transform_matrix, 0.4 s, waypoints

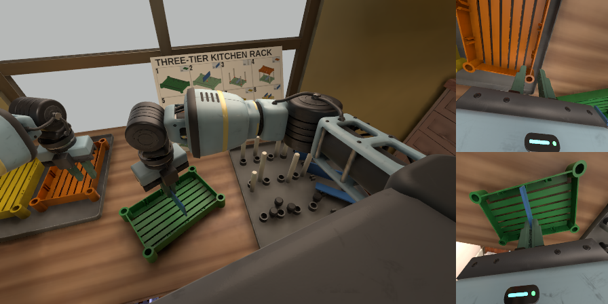R 443 -23 95, -1 0 -100, 30 -96 0, 2. L 611 184 74, 0 0 -100, -18 -98 0, 24. Base. Camera 106 -33 545, 64 -29 -71, -41 -91 0
right matrix: 0.955 0.296 -0.005 0.443 0.296 -0.955 0.001 -0.023 -0.005 -0.002 -1.000 0.095; gripper: 0.002
left matrix: 0.984 -0.179 -0.004 0.611 -0.179 -0.984 0.002 0.184 -0.004 -0.002 -1.000 0.074; gripper: 0.024
base: 0.000 0.000 0.000

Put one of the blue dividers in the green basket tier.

right matrix: 0.954 0.298 -0.004 0.443 0.298 -0.954 0.002 -0.022 -0.003 -0.003 -1.000 0.091; gripper: 0.000
left matrix: 0.984 -0.179 -0.003 0.611 -0.179 -0.984 0.002 0.184 -0.004 -0.001 -1.000 0.075
